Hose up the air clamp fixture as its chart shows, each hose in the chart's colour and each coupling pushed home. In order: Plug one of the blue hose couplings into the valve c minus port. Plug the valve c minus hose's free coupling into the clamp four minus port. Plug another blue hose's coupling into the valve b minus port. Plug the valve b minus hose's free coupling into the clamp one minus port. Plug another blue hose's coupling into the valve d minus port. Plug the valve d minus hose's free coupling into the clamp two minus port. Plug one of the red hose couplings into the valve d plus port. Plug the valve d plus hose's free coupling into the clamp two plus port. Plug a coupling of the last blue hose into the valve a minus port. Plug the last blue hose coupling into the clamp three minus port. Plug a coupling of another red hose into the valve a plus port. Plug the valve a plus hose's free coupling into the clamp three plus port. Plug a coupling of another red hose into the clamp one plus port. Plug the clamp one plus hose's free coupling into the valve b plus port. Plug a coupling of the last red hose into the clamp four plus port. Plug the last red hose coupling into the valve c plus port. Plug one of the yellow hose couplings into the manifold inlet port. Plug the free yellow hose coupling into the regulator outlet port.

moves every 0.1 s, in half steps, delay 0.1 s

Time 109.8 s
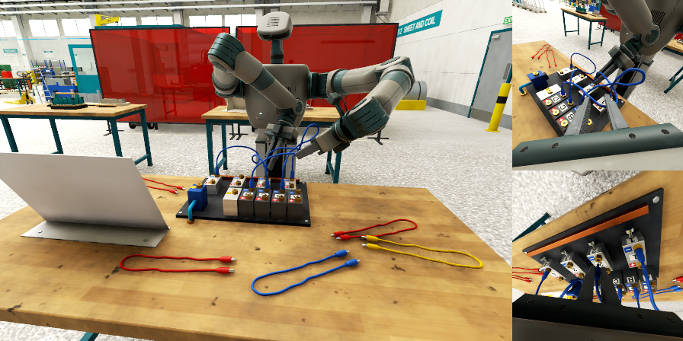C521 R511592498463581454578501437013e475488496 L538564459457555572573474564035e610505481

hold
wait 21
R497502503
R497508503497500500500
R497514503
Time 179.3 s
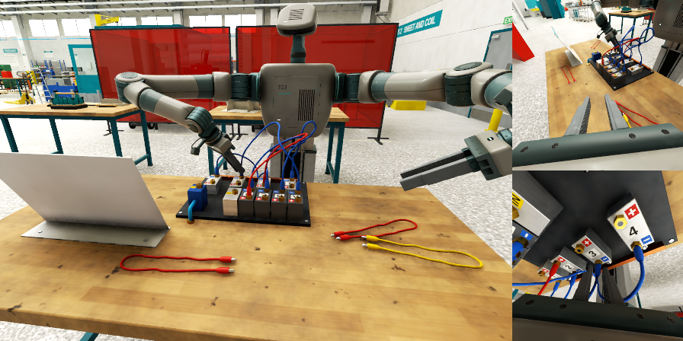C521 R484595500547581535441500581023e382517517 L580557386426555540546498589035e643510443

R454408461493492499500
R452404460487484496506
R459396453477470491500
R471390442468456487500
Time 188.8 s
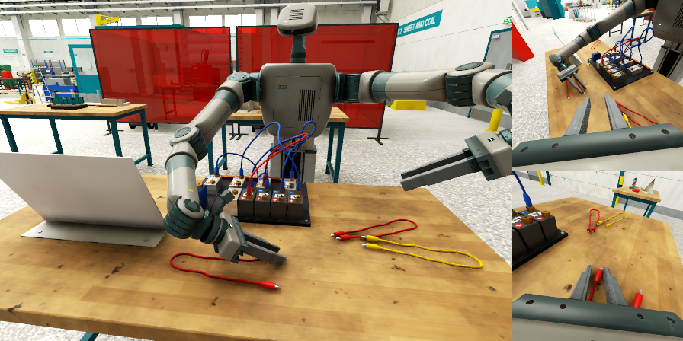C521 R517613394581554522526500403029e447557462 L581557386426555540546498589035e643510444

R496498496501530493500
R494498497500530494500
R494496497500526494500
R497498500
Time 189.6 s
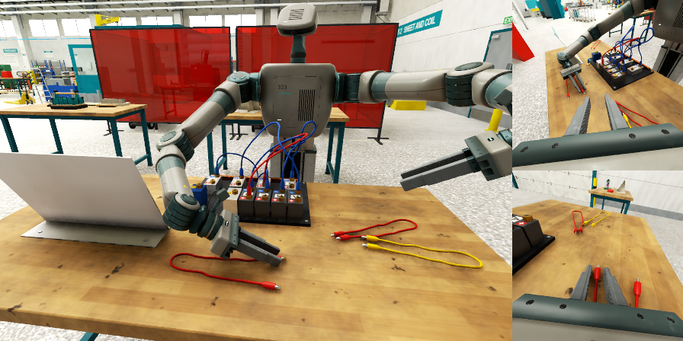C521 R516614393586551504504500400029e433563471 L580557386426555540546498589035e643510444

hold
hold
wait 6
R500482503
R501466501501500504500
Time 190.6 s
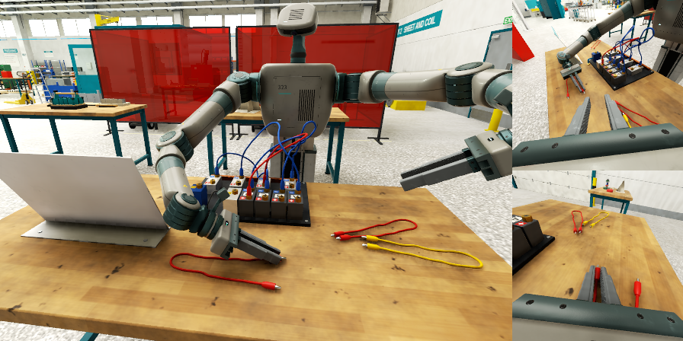C521 R516614393586551503504500400013e432563471 L580557386426555540546498589035e643510444

R503438503501500516500e486444483
R507416507504500530500e483410472
R513388510505500545500
R515372516508500559500
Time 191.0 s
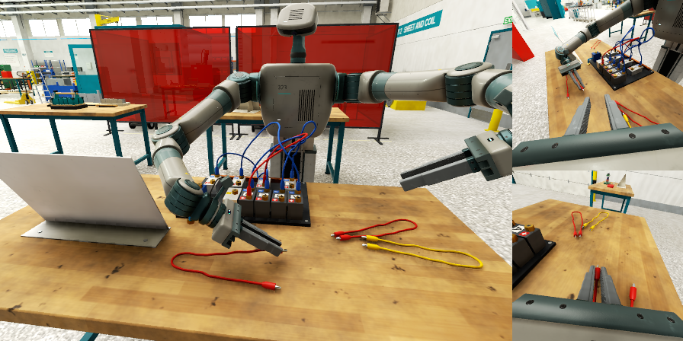C521 R517605393582557504503502400013e429555469 L580557386426555540546498589035e643510444

R521360519508502571500
R524358524508502576500
R525376540506504578500
R528402560505506579500
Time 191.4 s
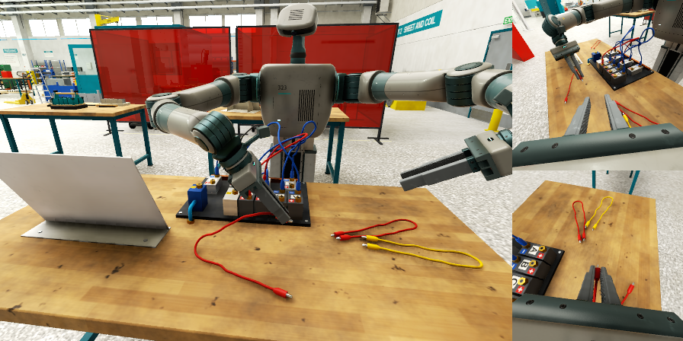C521 R520583395555583507501507400014e433526460 L580557386426555540546498589035e643510444

R530446591505506579500
R534484615502506579500e619394476
R537516635502506579500e630420478
R537530643501506578500e649438480
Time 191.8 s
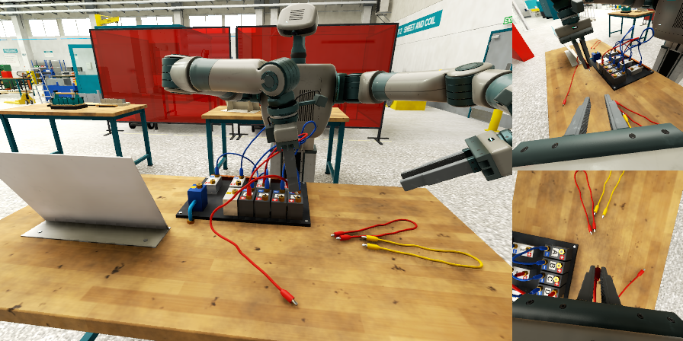C521 R526571409512599508494509401014e450502455 L581557386426555540546498589035e643510444

R536538642499506576500
R531542632499504574500
R523548603499504562500
R516552571498504549500
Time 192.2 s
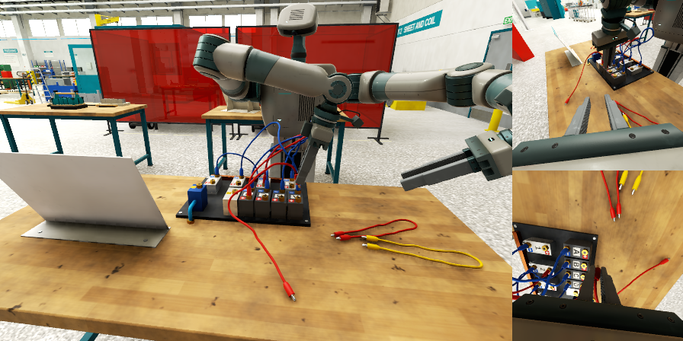C521 R532577432467594508487504401014e476493452 L581557386426555540546498589035e643510444

R507550538498502530500
R501542518498502516500
R497526508500500506500
hold
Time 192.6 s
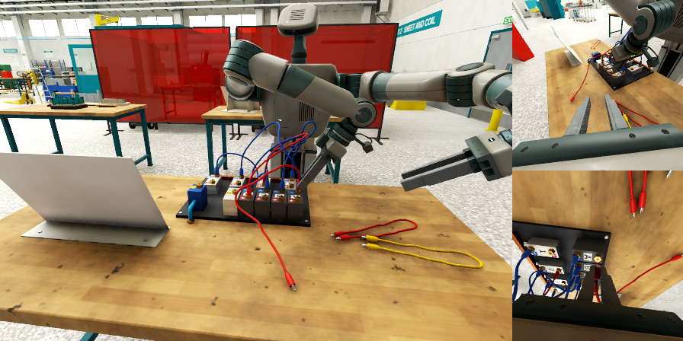C521 R535586441446584508485500401013e493497451 L581558386426555540546498589035e643510444

hold
R500498503
hold
hold
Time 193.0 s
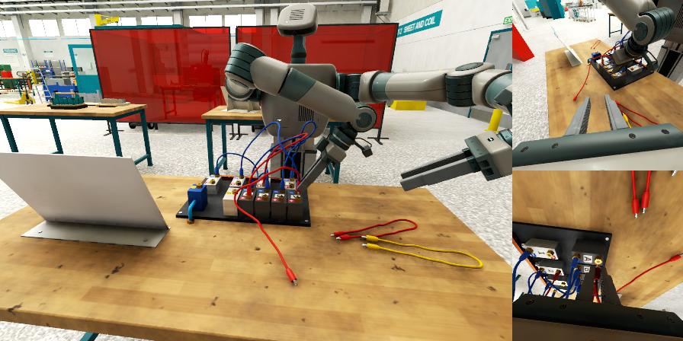C521 R535587441445583509485500401014e494499451 L581557386426555540546498589035e643510444

hold
hold
hold
hold
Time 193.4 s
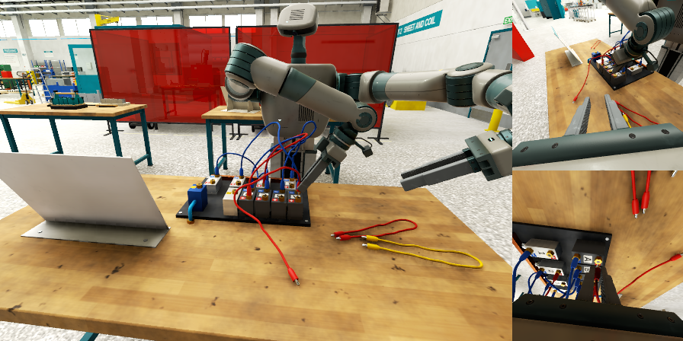C521 R535587441446583509485500401014e494499451 L581557386426555540546498589035e643510444

hold
hold
hold
hold
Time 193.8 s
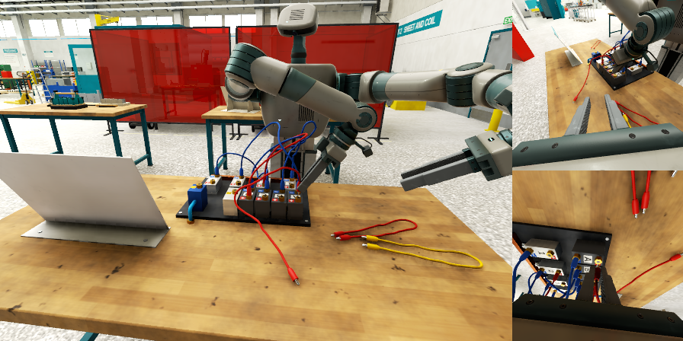C521 R535587441446583509485500401014e494499451 L581557386426555540546498589035e643510444

hold
hold
hold
hold
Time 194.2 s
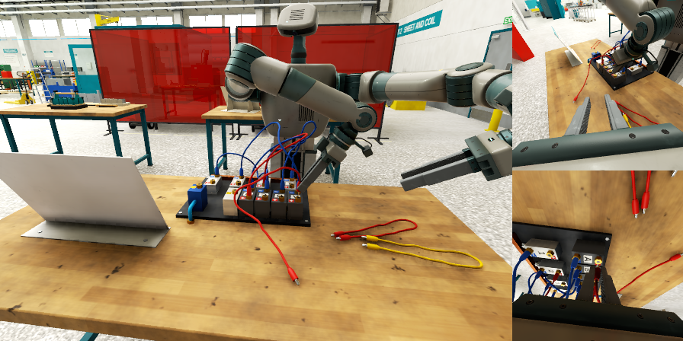C521 R535587441446583509485500401014e494499451 L581557386426555540546498589035e643510444

hold
hold
hold
hold
hold
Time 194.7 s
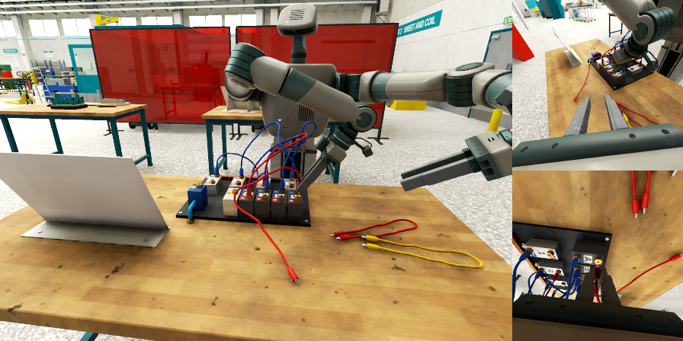C521 R535587441446583509485500401014e494499451 L581557386426555540546498589035e643510444

R499502501
R497508503
R497512503
R499516504
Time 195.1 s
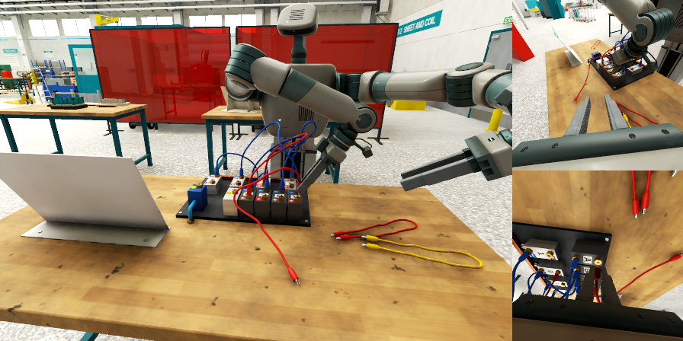C521 R535588441445583509485500401014e494499451 L581557386426555540546498589035e643510444

R500516503
R500514503
R497508503
R497504503499500499500
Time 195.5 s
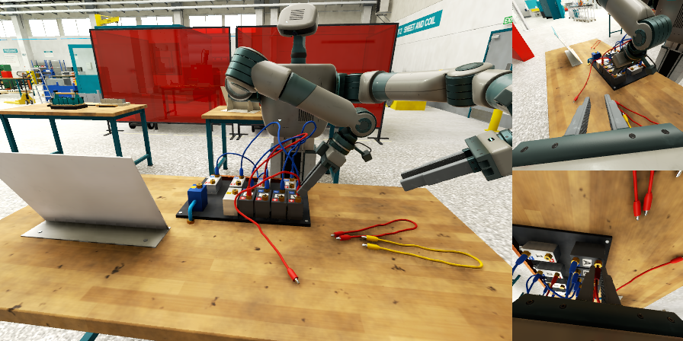C521 R535591441445583509485501401014e495501450 L581557386426555540546498589035e643510444

hold
hold
hold
hold
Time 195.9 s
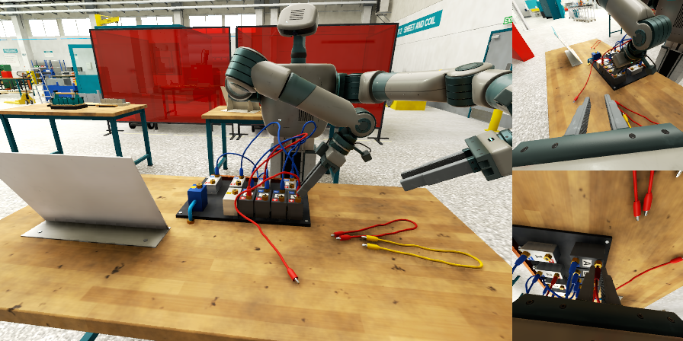C521 R535591441446583508485500401014e494501450 L581557386426555540546498589035e643510444

hold
R499506501
R499512501
R499518501
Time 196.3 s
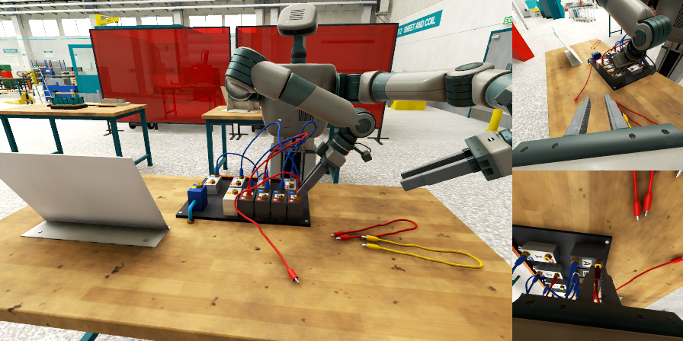C521 R535591441445583509485500401014e494501450 L581557386426555540546498589035e643510444

R499522501
R499524501
R499526501
R499526501
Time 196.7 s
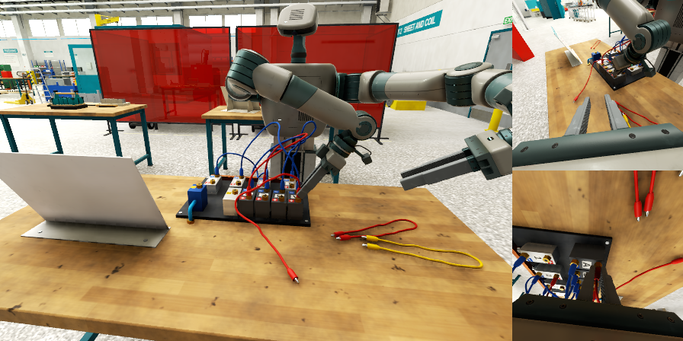C521 R535593441444583508485500401014e496502450 L581557386426555540546498589035e643510443

hold
hold
hold
R499508501
R499500501499500496510
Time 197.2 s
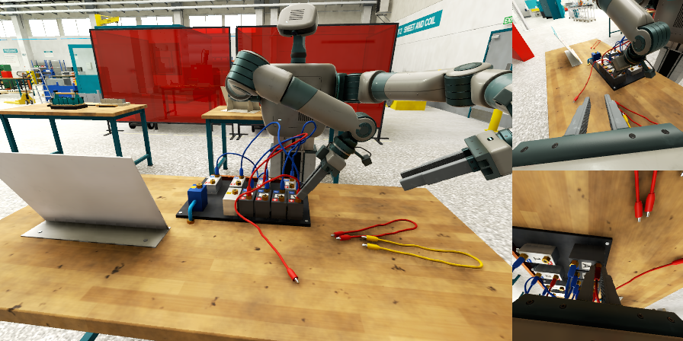C521 R535594441444583509485500401014e496503450 L580557386426555540546498589035e643510443

R499498501499500496506
R497494503500500497500
R499490504
R499490504
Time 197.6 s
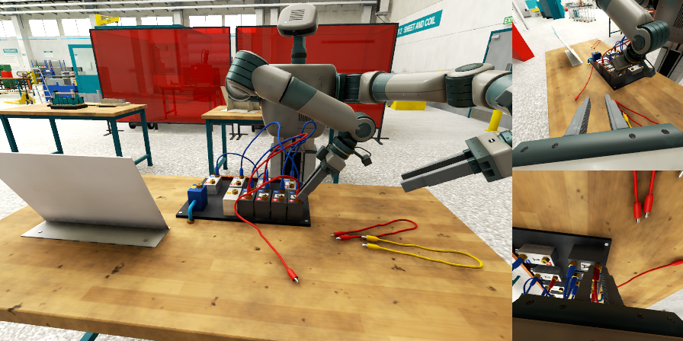C521 R535594441445583508485500401020e495503450 L581558385426555540546498589035e643510443

hold
hold
hold
R497498503500500500481
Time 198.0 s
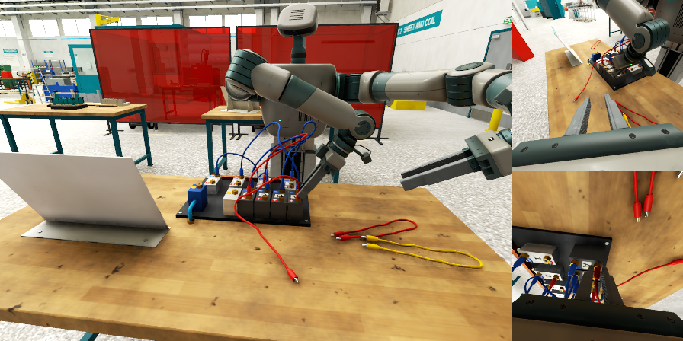C521 R535593441446584509485500401020e494502450 L581557386426555540546498589035e643510444

hold
hold
hold
R497502503
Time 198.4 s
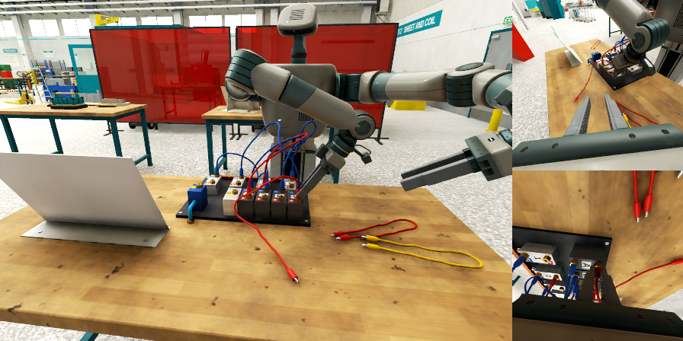C521 R535593441446584509485500401014e494502450 L581557386426555540546498589035e643510444

R497506503
R497512503
R497514503500500497500
R497516503499500493500
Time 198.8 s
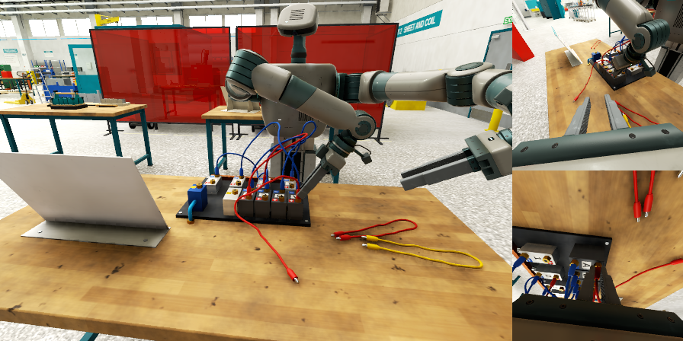C521 R535593441445583509485500401014e495502450 L581557386426555540546498589035e643510444

R497516503499500490500
hold
R497516503500500497500
R497516503500500503500
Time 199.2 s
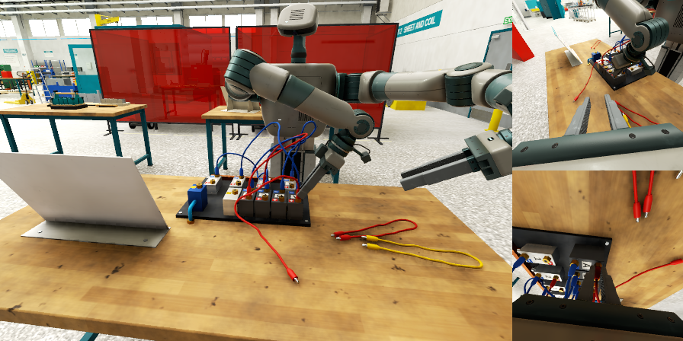C521 R535593441447584508485500401014e493502450 L581557386426555540546498589035e643510443

R499516501500500506500
R499514501501500504500
hold
hold
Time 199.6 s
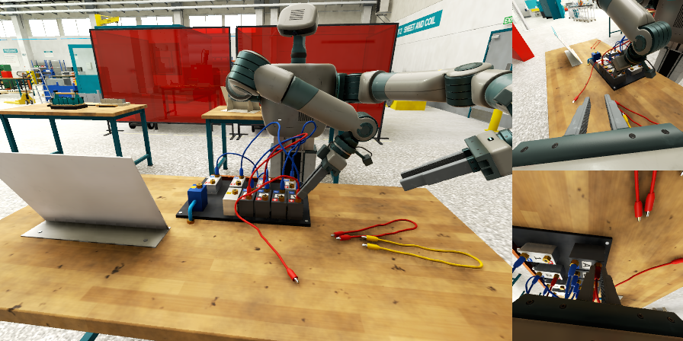C521 R535593441443582509485500401014e496503450 L581557386426555540546498589035e643510443

R497514503499500493500
hold
hold
hold
